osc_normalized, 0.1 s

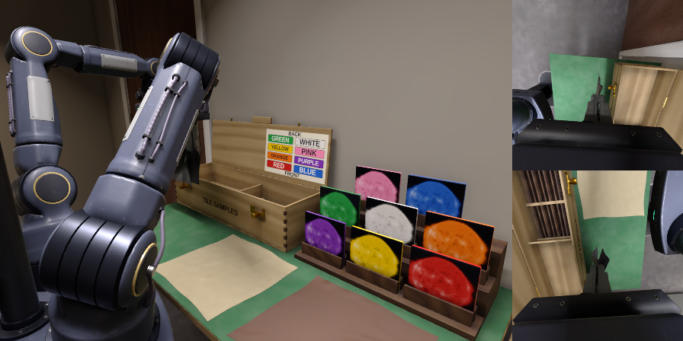R 425 162 258, 0 0 -100, -100 0 0, 2. L 424 363 258, 0 -1 -100, 100 0 0, 2. Base. Camera -38 -610 412, 66 71 -25, 73 -68 -3

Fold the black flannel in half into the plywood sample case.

[0.000, 0.000, 0.000, 0.000, 0.000, 0.000, 0.91, 0.000, 0.000, 0.000, 0.000, 0.000, 0.000, 0.91, 0.000, 0.000, 0.000]
